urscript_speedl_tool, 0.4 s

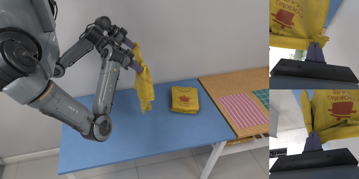R 2 566 754, 69 71 14, -21 1 98, 3. L -36 564 973, 69 71 12, -16 -1 99, 4. Base. Camera 1895, -3 68 73, 100 4 0

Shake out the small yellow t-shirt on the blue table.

speedl(in_tool([-0.054, 0.018, -0.030, 0.02, -0.20, 0.03]), a=5) # right
rq_move(254) # right
speedl(in_tool([-0.045, 0.017, -0.038, -0.03, -0.20, -0.04]), a=5) # left
rq_move(253) # left
set_base([0.000, 0.000, 0.000])
